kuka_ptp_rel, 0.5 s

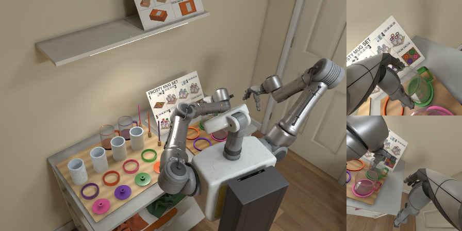R joints -3 146 -32 131 42 -2 92, 489 -465 269, 0 0 -100, 100 0 0, 104, tips 9 -10 133, 25 112 135, 7 113 135, -11 113 131. L joints 100 -8 -93 57 64 -75 101, 662 -290 139, 2 -1 -100, -99 -13 -2, 98, tips 9 6 134, 25 -108 135, 7 -108 135, -11 -45 62. Torso joints 694. Base. Camera -547 536 1320, 69 -33 -64, -42 -91 1

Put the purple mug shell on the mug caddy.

R: PTP_REL {A1 0.02, A2 0.04, A3 0.05, A4 0.06, A5 0.01, A6 -0.06, A7 0.04}
L: PTP_REL {A1 2.00, A2 3.49, A3 2.63, A4 4.06, A5 0.70, A6 -2.42, A7 -0.60}
L: GRIP(103.7)
L: SET_thumb({thumb_x 0.0, thumb_y 4.1, thumb_z -1.0})
L: SET_index({index_x 0.1, index_y -3.9, index_z 0.0})
L: SET_middle({middle_x 0.1, middle_y -3.1, middle_z 0.1})
L: SET_ring({ring_x 0.1, ring_y 1.5, ring_z 4.3})
